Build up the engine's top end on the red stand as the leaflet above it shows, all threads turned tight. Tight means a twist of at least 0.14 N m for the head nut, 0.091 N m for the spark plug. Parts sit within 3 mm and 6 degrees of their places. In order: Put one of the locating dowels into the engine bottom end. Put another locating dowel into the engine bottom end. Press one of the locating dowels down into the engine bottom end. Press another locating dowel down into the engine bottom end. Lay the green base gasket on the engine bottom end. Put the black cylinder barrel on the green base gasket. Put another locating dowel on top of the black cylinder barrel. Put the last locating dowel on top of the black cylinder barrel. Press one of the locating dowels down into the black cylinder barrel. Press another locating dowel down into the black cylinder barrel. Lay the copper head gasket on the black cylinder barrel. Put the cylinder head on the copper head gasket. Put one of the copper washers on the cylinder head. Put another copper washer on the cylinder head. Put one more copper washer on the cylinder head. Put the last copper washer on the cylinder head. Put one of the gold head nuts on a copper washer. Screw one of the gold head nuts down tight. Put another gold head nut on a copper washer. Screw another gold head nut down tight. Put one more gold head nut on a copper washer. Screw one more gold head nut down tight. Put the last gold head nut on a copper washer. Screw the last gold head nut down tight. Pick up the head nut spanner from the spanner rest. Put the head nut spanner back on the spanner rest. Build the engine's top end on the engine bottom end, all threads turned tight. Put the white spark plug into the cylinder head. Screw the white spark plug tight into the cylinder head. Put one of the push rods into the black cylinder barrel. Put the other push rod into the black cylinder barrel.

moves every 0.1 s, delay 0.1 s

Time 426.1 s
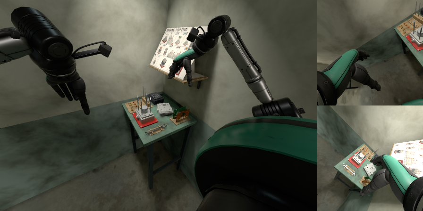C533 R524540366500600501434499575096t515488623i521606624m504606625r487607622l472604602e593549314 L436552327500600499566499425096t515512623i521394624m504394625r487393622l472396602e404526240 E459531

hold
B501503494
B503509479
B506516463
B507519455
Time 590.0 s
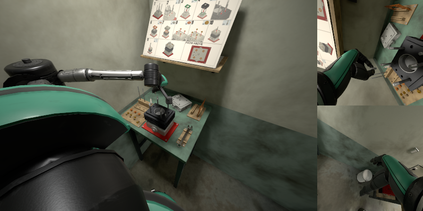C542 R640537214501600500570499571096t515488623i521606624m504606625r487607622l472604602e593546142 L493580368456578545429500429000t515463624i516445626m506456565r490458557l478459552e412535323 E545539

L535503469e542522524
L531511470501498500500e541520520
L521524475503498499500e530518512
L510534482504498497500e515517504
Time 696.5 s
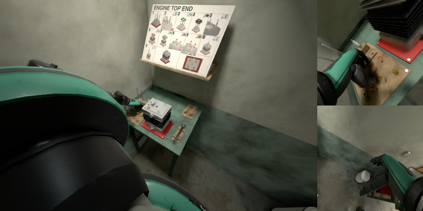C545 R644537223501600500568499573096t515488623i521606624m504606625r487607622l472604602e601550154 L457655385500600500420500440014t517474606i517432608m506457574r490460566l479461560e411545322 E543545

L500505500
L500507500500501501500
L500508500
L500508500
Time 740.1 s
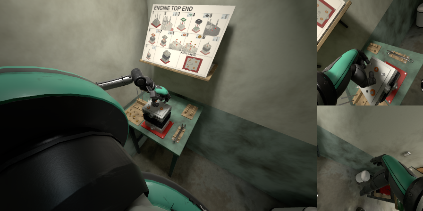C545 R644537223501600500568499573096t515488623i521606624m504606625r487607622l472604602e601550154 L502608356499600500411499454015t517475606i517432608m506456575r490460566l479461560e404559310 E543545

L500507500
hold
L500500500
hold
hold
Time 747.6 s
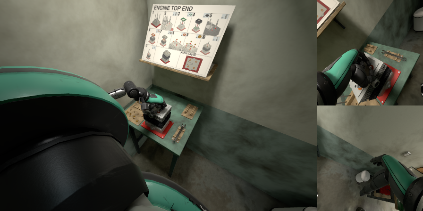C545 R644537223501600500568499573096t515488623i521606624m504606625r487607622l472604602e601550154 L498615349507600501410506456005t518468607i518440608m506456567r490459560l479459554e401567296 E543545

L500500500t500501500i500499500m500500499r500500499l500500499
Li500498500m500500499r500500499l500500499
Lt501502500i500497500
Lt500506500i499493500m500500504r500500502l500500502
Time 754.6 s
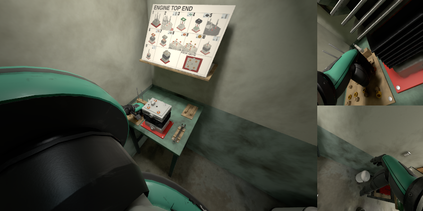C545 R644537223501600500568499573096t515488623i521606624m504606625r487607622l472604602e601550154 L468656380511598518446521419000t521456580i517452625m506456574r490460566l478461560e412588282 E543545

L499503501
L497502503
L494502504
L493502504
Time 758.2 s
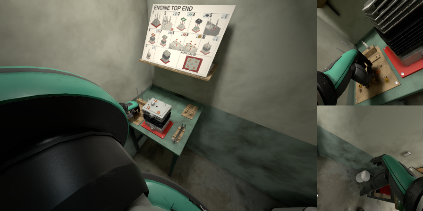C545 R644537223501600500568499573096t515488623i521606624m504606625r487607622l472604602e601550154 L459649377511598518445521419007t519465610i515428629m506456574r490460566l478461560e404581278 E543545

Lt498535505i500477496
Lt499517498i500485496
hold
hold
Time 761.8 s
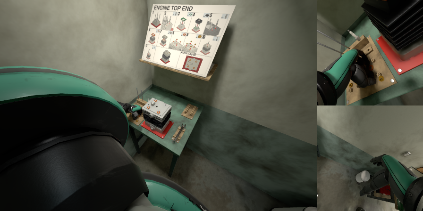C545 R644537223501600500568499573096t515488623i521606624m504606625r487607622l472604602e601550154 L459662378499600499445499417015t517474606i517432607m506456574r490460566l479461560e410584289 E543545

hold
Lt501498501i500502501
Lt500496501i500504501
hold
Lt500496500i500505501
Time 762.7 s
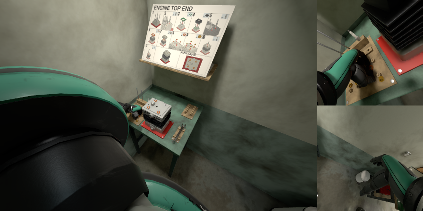C545 R644537223501600500568499573096t515488623i521606624m504606625r487607622l472604602e601550154 L459662378499600500445499417006t517469606i518439607m506457574r490460566l479461560e410584289 E543545

Lt501499499i500501499m500500499r500500499l500500499
Lt500497498i500503498m500500497r500500497l500500497
Lt500498498l501500497
L499501499t500497499i501505499m500500497r500500497
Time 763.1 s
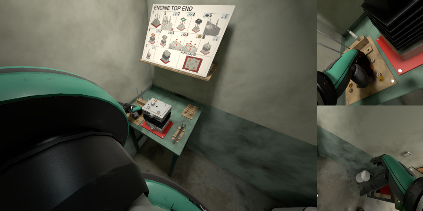C545 R644537223501600500568499573096t515488623i521606624m504606625r487607622l472604602e601550154 L459662378499600500445499417005t518469606i518440607m506456573r490460565l479461559e410584289 E543545

L499500499m500500497r500500497l501499498
L500497499
L500495500t500497498m500500497r500500497l500500498
L500491501i500504498m500500497l500500498
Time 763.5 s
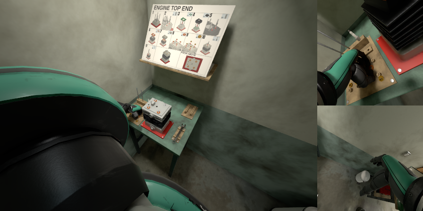C545 R644537223501600500568499573096t515488623i521606624m504606625r487607622l472604602e601550154 L459662378499600499445499417005t518469607i519440608m506456569r490460561l479460556e410584289 E543545

L500489500t500498498i500503498r500499498l500499498
L500486500l500499500
L500486500t500499499m500500501r499499501
L500487500
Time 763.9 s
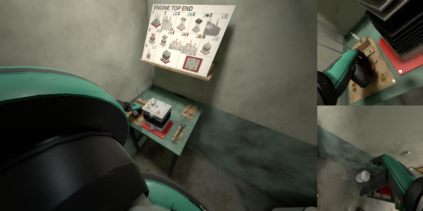C545 R644537223501600500568499573096t515488623i521606624m504606625r487607622l472604602e601550154 L459658378499600499445499417005t518468607i518440608m506456566r490459559l479459553e408582288 E543545

L500491500
L500495500
hold
hold
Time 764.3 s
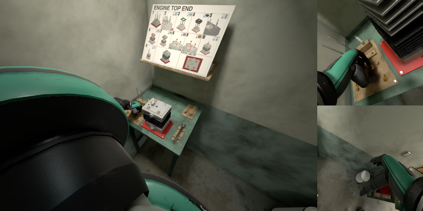C545 R644537223501600500568499573096t515488623i521606624m504606625r487607622l472604602e601550154 L459654378499600499445499417005t518468607i518440608m506456567r490459560l478459554e407581288 E543545

hold
hold
L503492499
L506482499
L511469498500501500500
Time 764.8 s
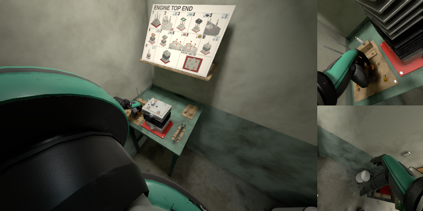C545 R644537223501600500568499573096t515488623i521606624m504606625r487607622l472604602e601550154 L460652378499600500445499417005t518468607i518440608m506456567r490459560l478459554e407581288 E543545

L516461497
L519456497
L520455498500500499500
L521455498t499499499i501504498
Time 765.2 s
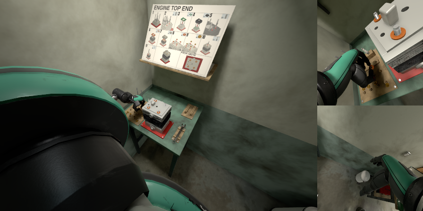C545 R644537223501600500568499573096t515488623i521606624m504606625r487607622l472604602e601550154 L466636377499600500444499417005t518468607i518440608m506456567r490459560l478459554e405578289 E543545

L523456497t499498499
L525458496t499499499
L527460495500500500500t499498499r500500499
L530465493m500499499l500500499
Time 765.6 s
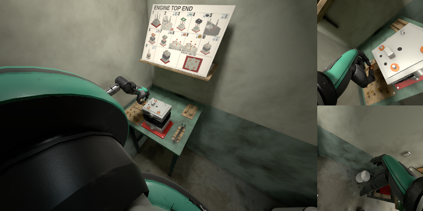C545 R644537223501600500568499573096t515488623i521606624m504606625r487607622l472604602e601550154 L476618376500600500444500417005t517468607i518440608m506456567r490459560l478459554e405576293 E543545

L533470490t500497498i501505497m500499498r500499498
L537477487t500498498i501505498
L540484484500500499500t500497498l501500499e508491523
L542491481t500498498
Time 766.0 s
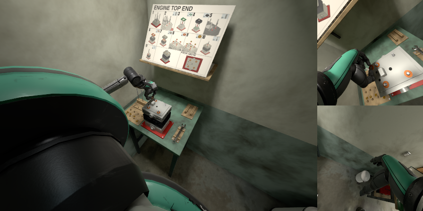C545 R644537223501600500568499573096t515488623i521606624m504606625r487607622l472604602e601550154 L490607371500600500445500417006t517468607i519440608m506455565r490458558l478459553e408574301 E543545

L541497480501500499500
L533506484501500498500t500497498
L522512489m500500499
L511514494t500498498
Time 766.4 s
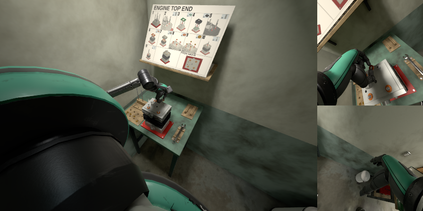C545 R644537223501600500568499573096t515488623i521606624m504606625r487607622l472604602e601550154 L505607364501600502445502417005t517468607i519440608m506455565r490458558l479459553e412572310 E543545

L504511498t500499499i500503498m500500501
L500507500r500500501l500500501
Lm500501502r500500502
Lm500501502l500501502
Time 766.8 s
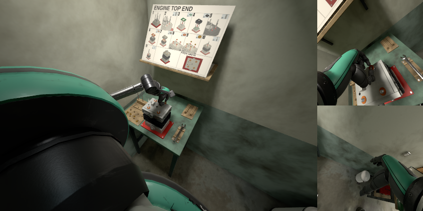C545 R644537223501600500568499573096t515488623i521606624m504606625r487607622l472604602e601550154 L507611363502600501445502417005t517468607i518440608m506455566r490458559l478459553e414574310 E543545

hold
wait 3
L501500500499500501500
L501502500
L501503500499500501500
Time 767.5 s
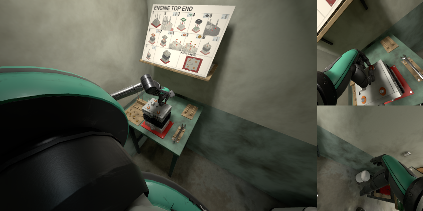C545 R644537223501600500568499573096t515488623i521606624m504606625r487607622l472604602e601550154 L507611363502600501445502417005t517468607i518440608m506456567r490458560l478460555e414574310 E543545

L501504500499500501500
L500503500
L500503500
hold
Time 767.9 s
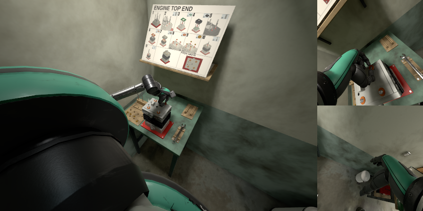C545 R644537223501600500568499573096t515488623i521606624m504606625r487607622l472604602e601550154 L507613363500600500445500417005t517468607i518440608m506456567r490458560l478460555e415574310 E543545

hold
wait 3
L500501500
L500502500
L500504500
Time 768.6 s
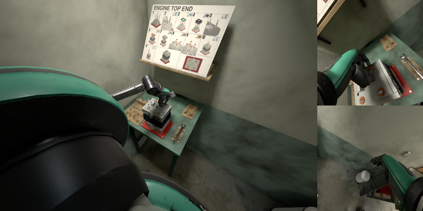C545 R644537223501600500568499573096t515488623i521606624m504606625r487607622l472604602e601550154 L507613363500600500445500417005t517468607i518440608m506456567r490458560l478460555e415575310 E543545

L500505500
L500505500
L500503500
Lt500500499i500501500
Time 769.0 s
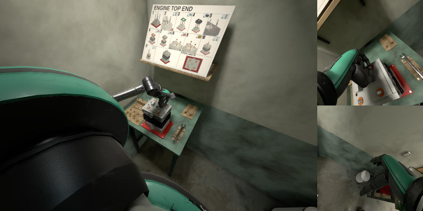C545 R644537223501600500568499573096t515488623i521606624m504606625r487607622l472604602e601550154 L507615363500600500445500417005t517468607i518440608m506456567r490458560l478460555e415575310 E543545

L500500500t500501500i500499500
Lt500502500i500498500
Lt500502500i500497500
Lt500505500i499494500m500500503r500500502l500500502
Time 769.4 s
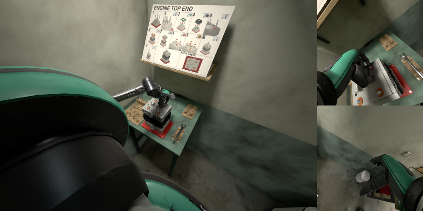C545 R644537223501600500568499573096t515488623i521606624m504606625r487607622l472604602e601550154 L507616363500600500445500417007t517469607i518439608m506456568r490458560l478460555e415575310 E543545

Lt500503500m500500505
Lm500500505r500500502
Lr500500502l501500502
L500498500m500500502r500500502
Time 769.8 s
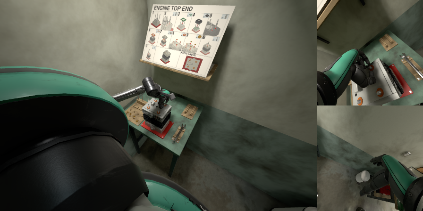C545 R644537223501600500568499573096t515488623i521606624m504606625r487607622l472604602e601550154 L507616363500600500445500417013t517473607i517433608m506457572r490458562l478460557e415575310 E543545

L500496500r500500502
L500492500l500500501
L499488500r500501501
L499485500l500501501
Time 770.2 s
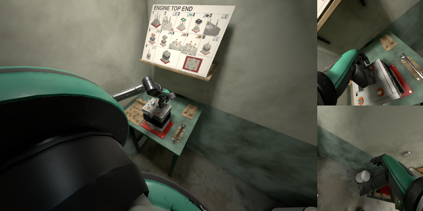C545 R644537223501600500568499573096t515488623i521606624m504606625r487607622l472604602e601550154 L507614363500600500445500417013t517473607i517433608m506457574r490458564l479460558e415575310 E543545

L500484500r500501501
L500485500
L500489500
hold
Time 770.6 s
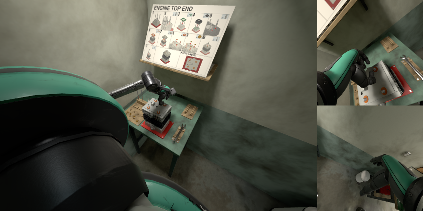C545 R644537223501600500568499573096t515488623i521606624m504606625r487607622l472604602e601550154 L507608363500600500445500417013t517473607i517433608m506457574r490459565l478461559e415573312 E543545

L500498500
hold
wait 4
Lt504498501i500497501m500500501
Lt525486502i498481508m499500514r500501507l501500501
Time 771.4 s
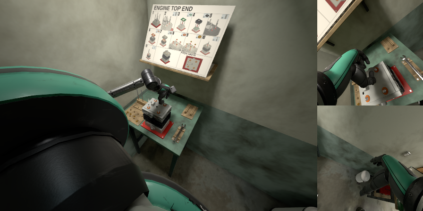C545 R644537223501600500568499573096t515488623i521606624m504606625r487607622l472604602e601550154 L507607363500600500445500417013t517473607i517433608m506457574r490459566l478461560e415573312 E543545

Lt543467495i500456508m497471546r499493532l500501513
Lt543451482i504440494m497418543r494453553l492478540
Lt521445470i507451484m499399512r494408532l483435536
Lt495453469i509471482m501428484r494411499l479423511
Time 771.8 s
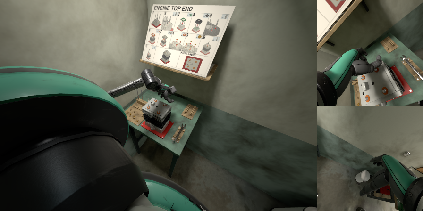C545 R644537223501600500568499573096t515488623i521606624m504606625r487607622l472604602e601550154 L507607363500600500445500417030t567433598i518377612m503401627r488433616l476451592e415573312 E543545

Lt488473481i507488490l488445487
Lt493491494i503500501m500494495r499486489l497479488
Lt498506505i495523519m499521513r500506504l500496497
Lt495521513i491555529m499568515r502546517l502518511
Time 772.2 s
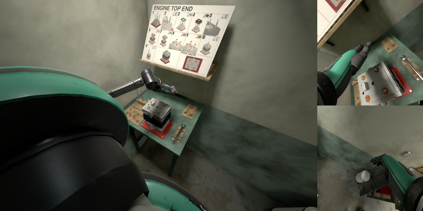C545 R644537223501600500568499573096t515488623i521606624m504606625r487607622l472604602e601550154 L507607363500600500445500417026t560398575i526361602m504353609r483362604l459381590e415573312 E543545

Lt484535513i492578520m501595481r505586496l511561509
Lt471543503i498569505m503573454r506582458l517575478
Lt471536494i501538497m502531455r506545452l513552458
Lt480522493i501513497m501506478l509516464
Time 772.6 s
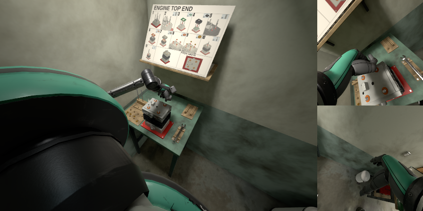C545 R644537223501600500568499573096t515488623i521606624m504606625r487607622l472604602e601550154 L507607363500600500445500417000t536439587i517445627m505454587r489457586l472456585e415573312 E543545

Lt492509497m500501494r500502492
Lt497502497i500503499r500500494l501500496
L496498502500499500500t499501498
L489496505501498500500l500500499
